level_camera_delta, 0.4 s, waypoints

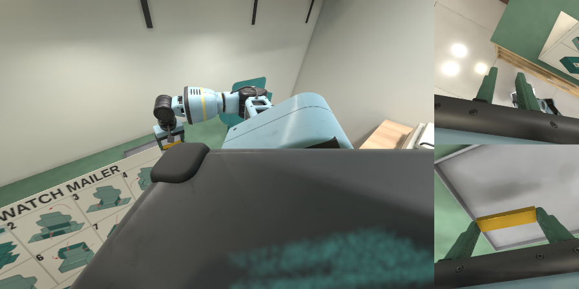R -210 444 511, -12 97 19, -85 0 -53, 90. L -432 335 -205, -33 91 26, 63 0 77, 30. Base. Head -73 41. Camera 1415, 0 66 75, 100 0 0

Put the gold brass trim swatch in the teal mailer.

R639469519499502500489 L500500500500500500500
